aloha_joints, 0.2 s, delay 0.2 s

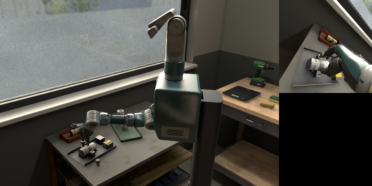R joints 15 29 -20 93 -4 -84 69, 539 -304 917, 0 -2 -100, 64 -77 1, 38, tips 14 20 125, 24 73 126, 6 73 126, -10 40 66, -22 39 59. Torso joints 874. Base. Camera 31 973 1800, 14 -91 -39, -99 -16 1
[0.256, 0.507, -0.355, 1.632, -0.062, -1.469, 1.210, 0.39, 0.014, 0.020, 0.125, 0.024, 0.073, 0.126, 0.006, 0.073, 0.126, -0.010, 0.040, 0.066, -0.022, 0.039, 0.059, 0.874, 0.000, 0.000, 0.000]

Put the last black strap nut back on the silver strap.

[0.087, 0.684, -0.410, 1.805, 0.157, -1.154, 0.904, 0.39, 0.014, 0.020, 0.125, 0.024, 0.074, 0.126, 0.006, 0.074, 0.126, -0.010, 0.040, 0.066, -0.021, 0.039, 0.059, 0.874, 0.000, 0.000, 0.000]
